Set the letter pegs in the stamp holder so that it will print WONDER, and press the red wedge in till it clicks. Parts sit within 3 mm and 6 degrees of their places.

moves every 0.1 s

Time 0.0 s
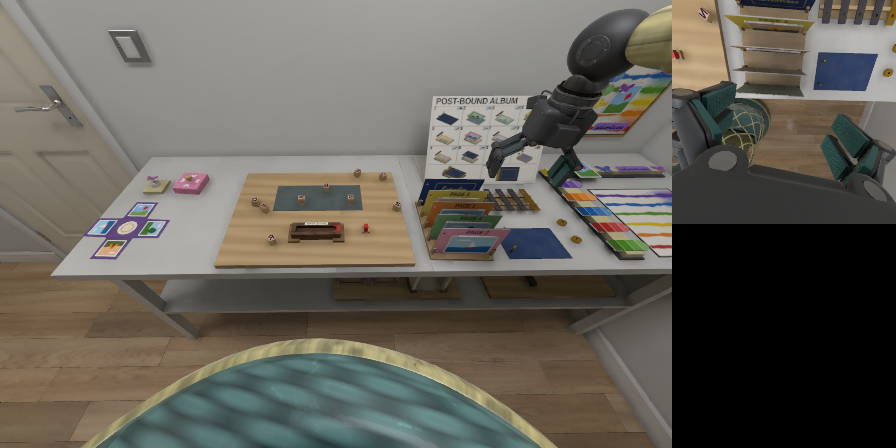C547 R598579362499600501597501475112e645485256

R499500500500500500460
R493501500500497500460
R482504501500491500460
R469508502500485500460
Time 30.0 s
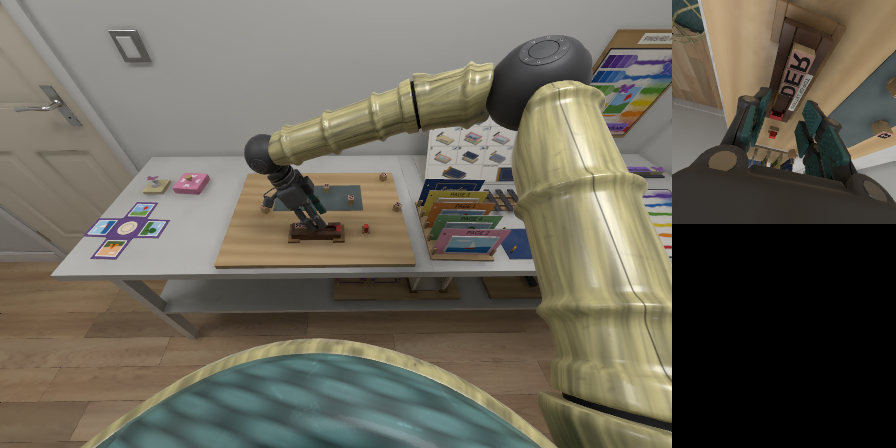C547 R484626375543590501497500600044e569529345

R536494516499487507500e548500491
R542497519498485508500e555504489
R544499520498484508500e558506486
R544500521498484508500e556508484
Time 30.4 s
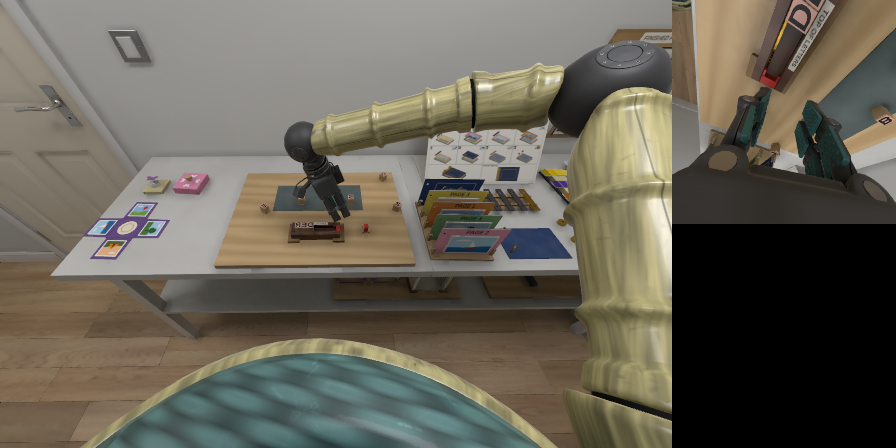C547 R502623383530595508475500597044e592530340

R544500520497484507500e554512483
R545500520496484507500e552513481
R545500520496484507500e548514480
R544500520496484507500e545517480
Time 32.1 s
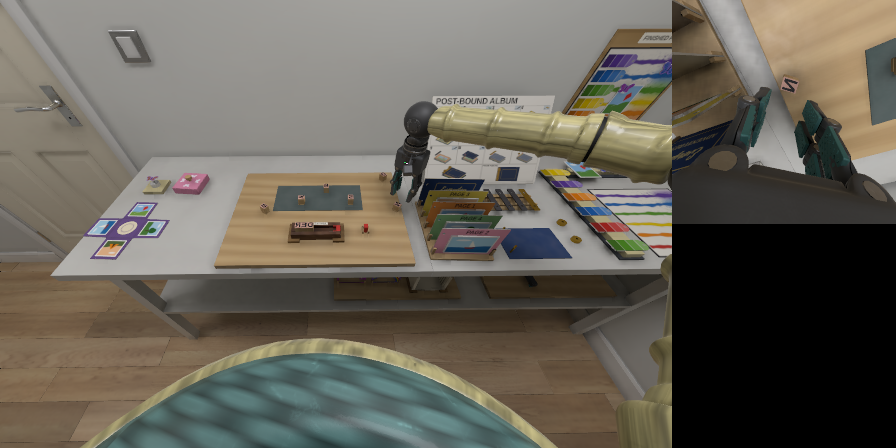C547 R553627407500600500422500562044e636548321

R497503495e501504500
R495507491e502507500
R496511493
R497513496
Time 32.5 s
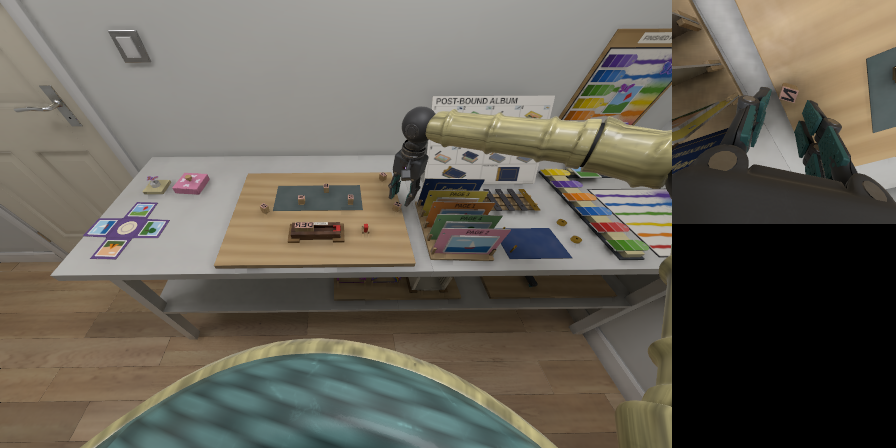C547 R551630404500600500422500562044e636550321

R498512498
R499508500
R500503500
R500501500
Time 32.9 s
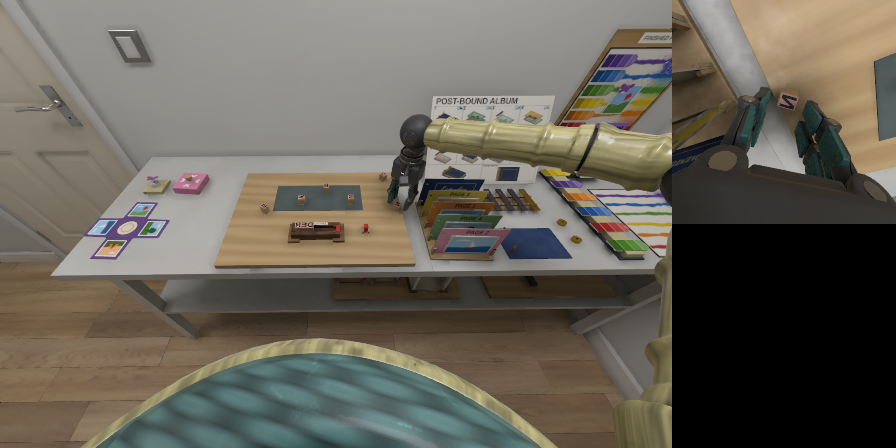C547 R551634404500600500422500562044e636552322

R500500500500500500460
R500500500500500500460
R499500500500500500460
R499500500500500500474
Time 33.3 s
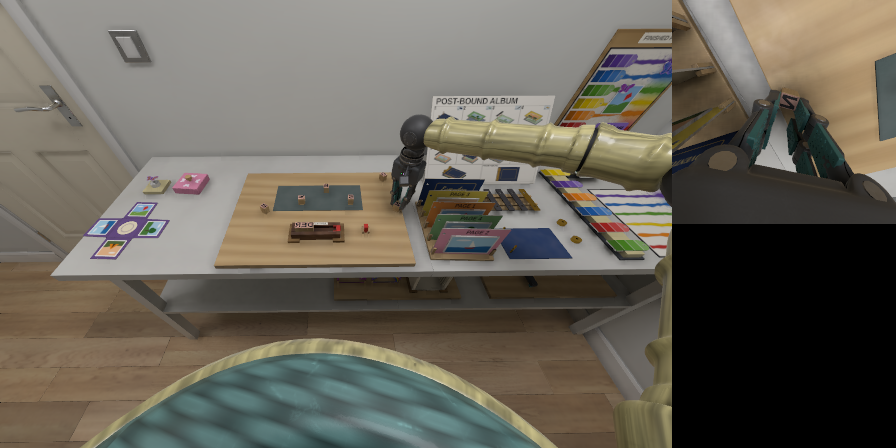C547 R551634404500600500422500562021e636552322

hold
hold
R499490499500501500500
R496479498500504500500e500491498
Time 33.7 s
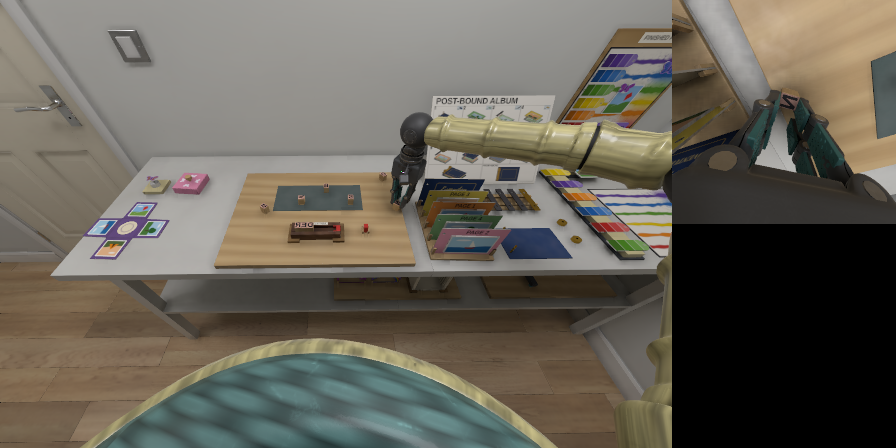C547 R551631403500600500423500564021e636551321

R487472494500509500500e496486500
R477472489500513500500e492482502
R467479485500515500500e486484507
R460488482500516500500e483488510
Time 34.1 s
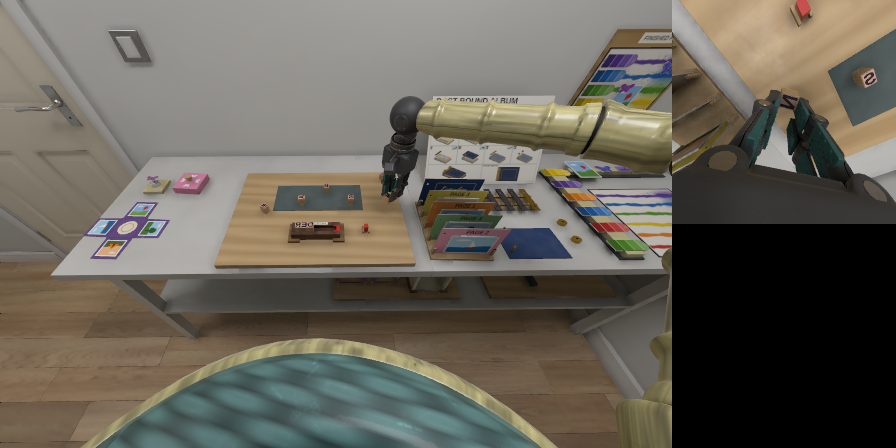C547 R539621398500600500437500578021e633544323

R457496480500517500500e481491512
R456498480500517500500e479492513
R456499479500516501500e478492513
R457500479500516501500e476492513
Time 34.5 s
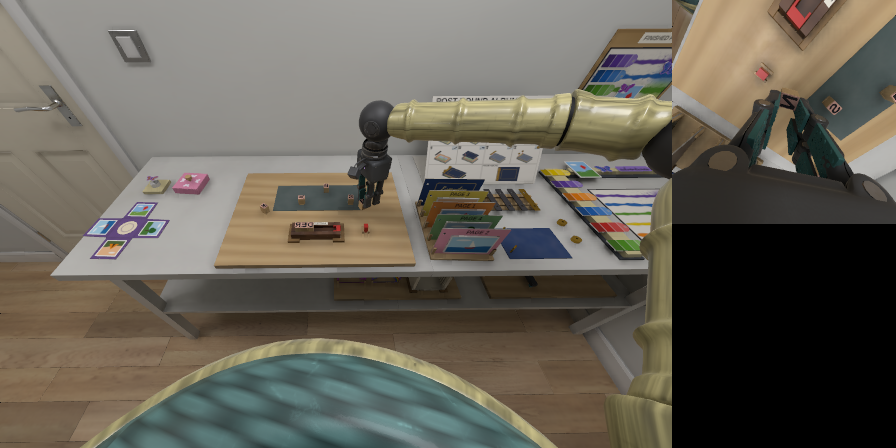C547 R520620389500600500459500591021e624540328

R457501479500517500500e474492514
R456500480500517500500e472492514
R456500480500516501500e472492513
R457502480500516501500e470493513
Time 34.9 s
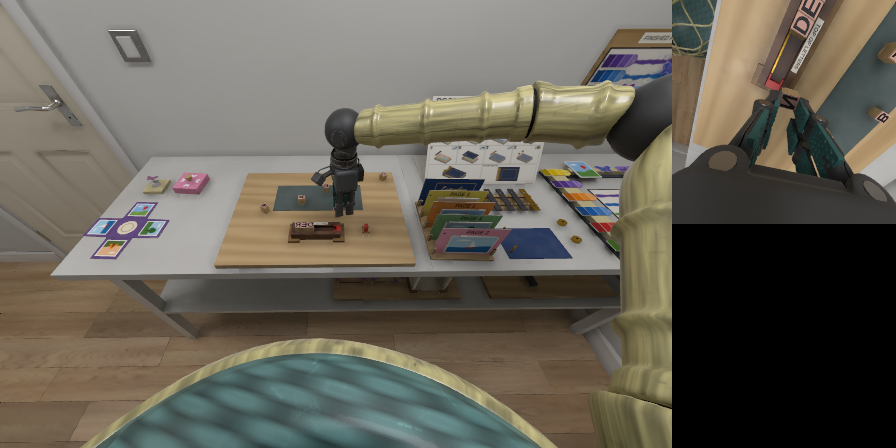C547 R501621380500600500483500599021e611536334

R462504482500515500500e472495512
R469507486500512500500
R480510491500507501500
R491511495500503501500
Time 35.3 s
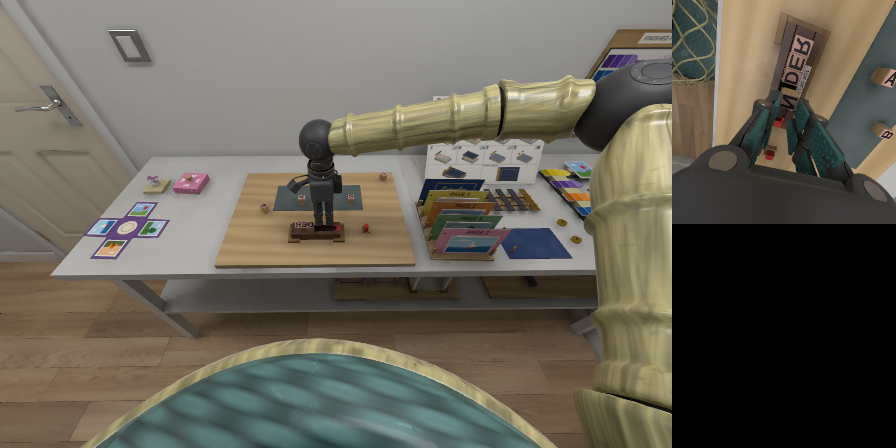C547 R490623375500600500498500600021e601534339

R497509498
R499505500
hold
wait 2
R500501500
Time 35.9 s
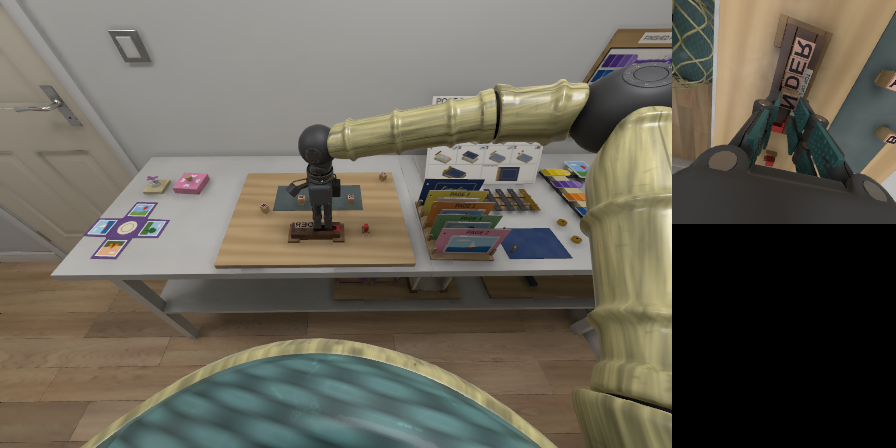C547 R489626374499600500499500600021e600536340

R499503500
R499504500
R499505499
R499505499
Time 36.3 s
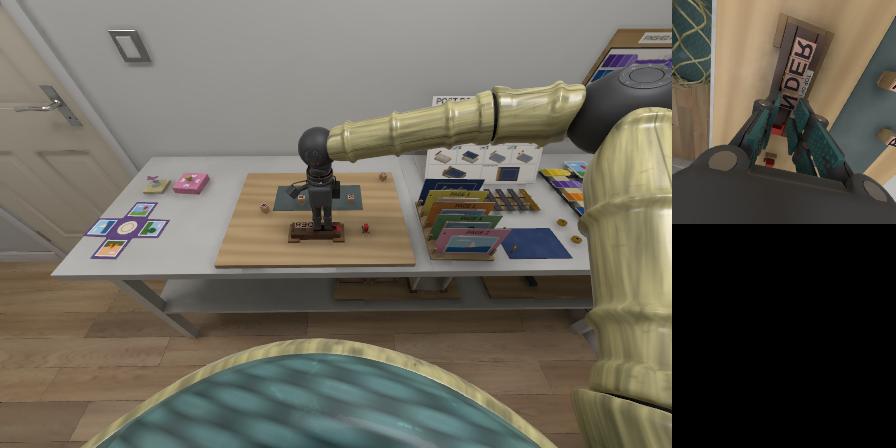C547 R488628374499600500499500600021e599536340

R499505500e500506502
R499505500
R499505500
R499504500500500500523
